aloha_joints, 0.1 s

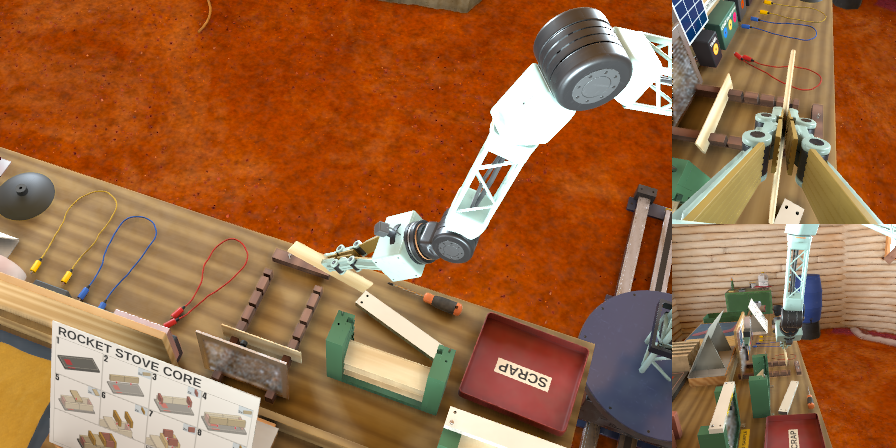R joints -34 60 108 35 -39 -6, 889 424 217, 75 6 -66, 5 -100 -4, 4. Torso joints 334. Base. Camera 539 1312 1822, 20 -51 -84, -93 -36 0
[-0.586, 1.044, 1.888, 0.618, -0.676, -0.110, 0.02, 0.334, 0.000, 0.000, 0.000]

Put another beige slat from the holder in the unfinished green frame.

[-0.546, 1.004, 1.993, 0.300, -0.689, 0.208, 0.00, 0.334, 0.000, 0.000, 0.000]
